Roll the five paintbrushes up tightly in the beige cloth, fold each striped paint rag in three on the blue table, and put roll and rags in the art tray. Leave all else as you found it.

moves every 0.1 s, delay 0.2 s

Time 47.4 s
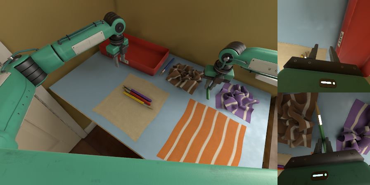C554 R588637350500600500597500476013e646560281 L474625385500600500558500582040e403582325 E504554

R469488496500484500500
R464490496500484500500
R461491495500484500500
R457492494500484500500e480497525 Le502501501
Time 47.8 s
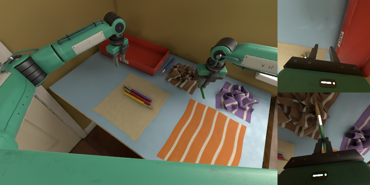C554 R576633349500600500600500498013e643558286 L474626385500600500558500582040e403582325 E504554

R454493494500484500500e476496527
R452494494500485500500
R450495494500485500500
R449498493500484500500
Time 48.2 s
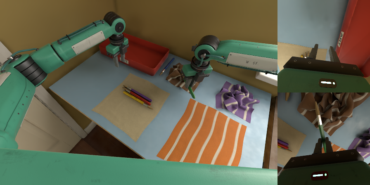C554 R558630347500600500598500521013e635557295 L474625385500600500558500582040e403582325 E504554

R449499494500484500500
R451500494500484500500
R453500494500485500500e465500524
R456502494500485501500 L500499499
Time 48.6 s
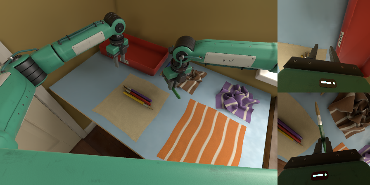C554 R538629345500600500591500542013e622558307 L474626385500600500558500582040e403582325 E504554

R459503494500484501500
R463503494500484500500
R466504495501484500500
R471505496501484500500
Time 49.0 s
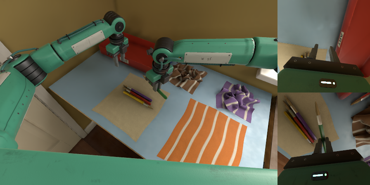C554 R518630342500600500577500564013e605558317 L474625385500600500558500582040e403582325 E504554

R475506496500485500500
R479507497500487500500
R482507497500490501500
R486508497500494501500
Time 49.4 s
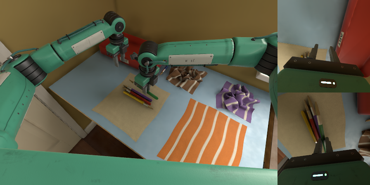C554 R508632341500600500563500577013e597559320 L474625385500600500558500582040e403582325 E504554

R490508498
R494506498
hold
hold
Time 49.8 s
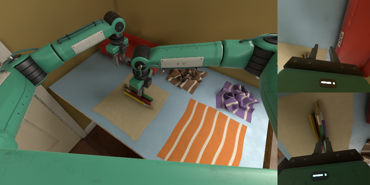C554 R502636341500600500557501582013e591562322 L474625385500600500558500582040e403582325 E504554

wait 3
R501499500
hold
R501499499
hold
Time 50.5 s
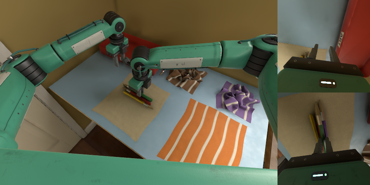C554 R502636341499600500557501582013e591562322 L474625385500600500558500582040e403582325 E504554

hold
R501501499
R501503499
R500504499
R500503499
R500503499
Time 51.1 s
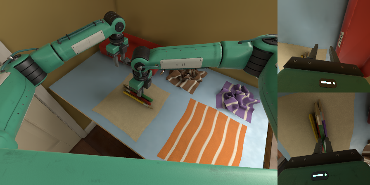C554 R502637341499600500557501582013e591563322 L474625385500600500558500582040e403582325 E504554

R501503500501500499506
R500502499
R500500499500500500500
hold
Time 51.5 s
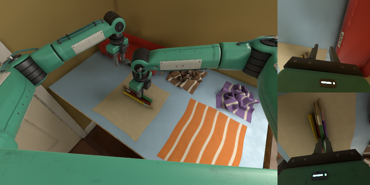C554 R502639341500600500557500582013e591563322 L474625385500600500558500582040e403582325 E504554

hold
hold
hold
hold
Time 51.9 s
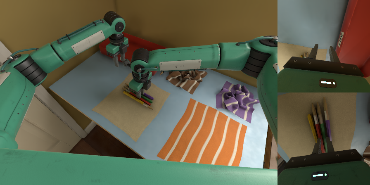C554 R502639341500600500557500582019e591564322 L474625385500600500558500582040e403582325 E504554

hold
hold
R501494499
R501488499500501500500
R502485500500508500500
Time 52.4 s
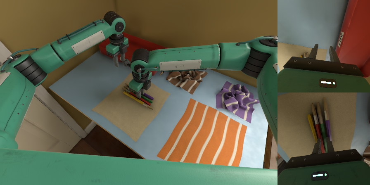C554 R502639341500600500557500582019e591563322 L474625385500600500558500582040e403582325 E504554

R503485501500515500500
R506486503500518500500
R508487505500518500503
R511487509500518500500
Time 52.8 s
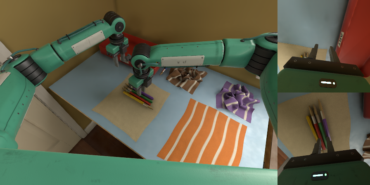C554 R504632342500600500571500571019e592560322 L474625385500600500558500582040e403582325 E504554

R513487513500519500500
R516487518500519500500
R518489521500518500500
R521490524501518500500
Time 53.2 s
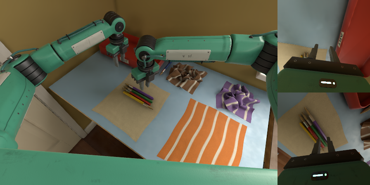C554 R508628346500600500585500552022e595559321 L474625385500600500558500582040e403582325 E504554

R523490527501518500503
R524490530500518500500
R526492532500519501500
R526494534501519501500e507496497
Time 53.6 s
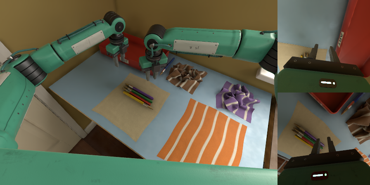C554 R517624357500600500596500528025e600557320 L474625385500600500558500582040e403582325 E504554

R527495534501518500500
R526496534500518500500
R525498534500518500503
R524499533500518500500
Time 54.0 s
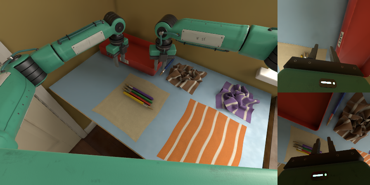C554 R529623373500600500600500498025e603556318 L474625385500600500558500582040e403582325 E504554

R522499531501519500500
R520500528501519500500
R518501525501518500500
R515503522500518500500
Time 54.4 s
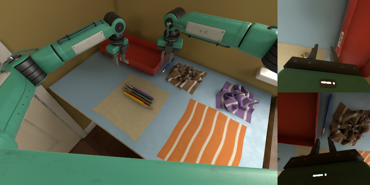C555 R537623385499600500597501475028e602556319 L474625385500600500558500582040e403582325 E504554

R513503520500518500500
R510503517501516499500
R509503514501513499500
R506505511501508500500
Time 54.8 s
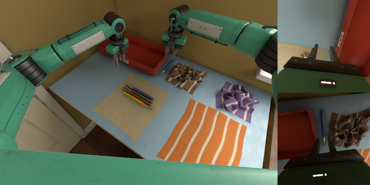C555 R544624395499600499587500451028e599557320 L474625385500600500558500582040e403582325 E504554

R506505509
R503503505500500500500
hold
hold
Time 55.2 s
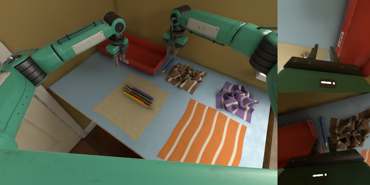C555 R546627400500600500582500442028e595559321 L474625385500600500558500582040e403582325 E504554

hold
R500505499500500500497
R500512499
R500516498
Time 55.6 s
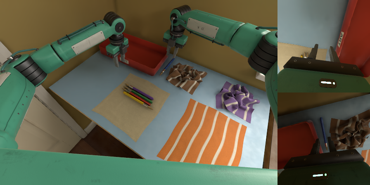C554 R546627400500600500582500443027e595559321 L474625385500600500558500582040e403582325 E504554

R500515498
R500515498
R499514498
R500512498501500500497
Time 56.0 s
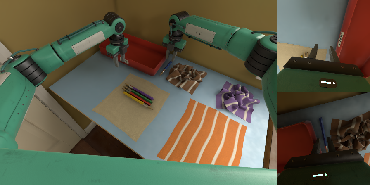C555 R546633399500600499582500443025e594562321 L474625385500600500558500582040e403582325 E504554

R500510498
R500508499
R500508499
R500508499
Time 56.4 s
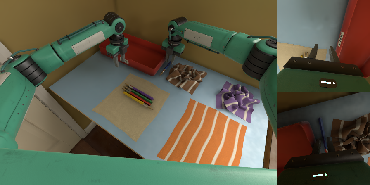C555 R546639399500600500582500443022e594565321 L474625385500600500558500582040e403582325 E504554

R500508499
R500504499
hold
hold
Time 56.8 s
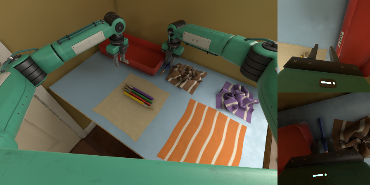C555 R546642399500600500582500443022e593567321 L474625385500600500558500582040e403582325 E504554

R500499499500500500497
hold
R500499499500500500497
R500499498500500500497
R500499498500500500497
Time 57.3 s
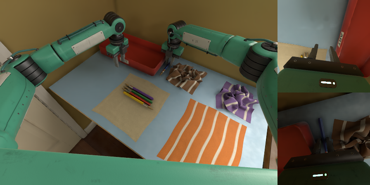C555 R546643399500600500582500443018e593567321 L474625385500600500558500582040e403582325 E504554

R500499499500500500497
R500499499500500500497
R500499499500500500497
hold
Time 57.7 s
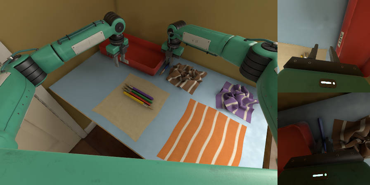C554 R546643399500600500582500443013e593567321 L474625385500600500558500582040e403582325 E504554

R501499499500500500497
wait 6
R500492498
R501484498
R501480498
R501481498
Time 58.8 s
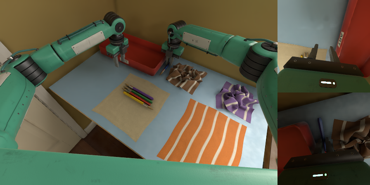C555 R546642399500600500582500443013e593567321 L474625385500600500558500582040e403582325 E504554

R501483496
R501486493500499500500
R499488490500495500500
R498488488500491500500
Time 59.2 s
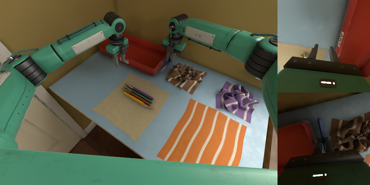C555 R546634399500600500582500443013e595563321 L474625385500600500558500582040e403582325 E504554

R495489485500486500500
R492490483500482500500
R489491480500481500500
R487491477500481500500
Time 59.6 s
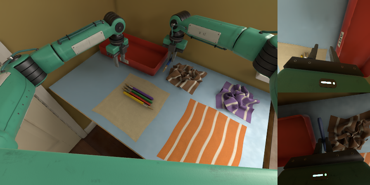C555 R545630394500600500588500453013e599560319 L474625385500600500558500582040e403582325 E504554

R484492474500481500500
R482494472499480500500
R479496470499480500500
R476497468500481500500e500496500
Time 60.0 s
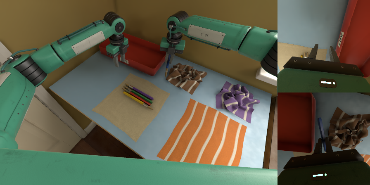C554 R540627385500600501598500479013e603558318 L474625385500600500558500582040e403582325 E504554

R474498467500481500500
R473500466500481500500
R473502467499481500500
R472503468499481500500
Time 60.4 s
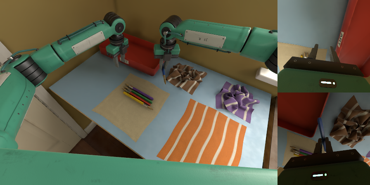C554 R530626373500600500600500507013e604557318 L474626385500600500558500582040e403582325 E504554

R472504469500481500500
R473505470500481500500
R475506472500481500500
R476507475500480500500
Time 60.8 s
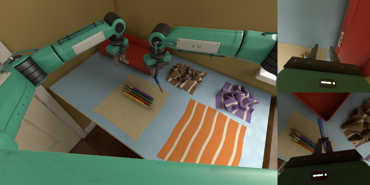C554 R519627360500600500594500534013e601558319 L474626385500600500558500582040e403582325 E504554

R478508478500480500500
R479508481500481500500
R482507484500481500500
R484507487500481500500
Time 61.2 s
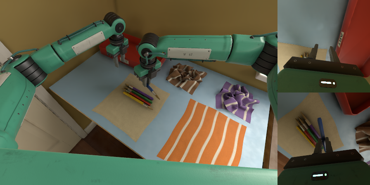C554 R508631348500600500578500562013e594560322 L474626385500600500558500582040e403582325 E504554

R487508490500484500500
R488508491500488500500
R490508493500493500500
R492508495
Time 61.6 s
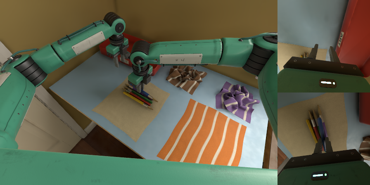C554 R502634344500600500562500578013e590561323 L474626385500600500558500582040e403582325 E504554

R496505498
hold
R500498499
hold
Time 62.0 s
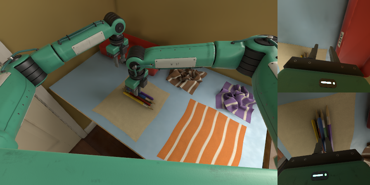C554 R498637342500600500557500582013e587563323 L474626385500600500558500582040e403582325 E504554

hold
hold
R500501499
R500503499
R500504499
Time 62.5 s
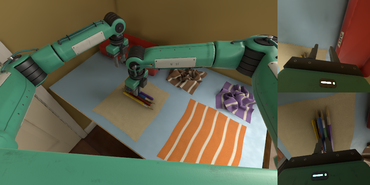C554 R498637342500600500557500582013e587563323 L474626385500600500558500582040e403582325 E504554

R501503499
R501503499
R500503499500500500505
R500502499
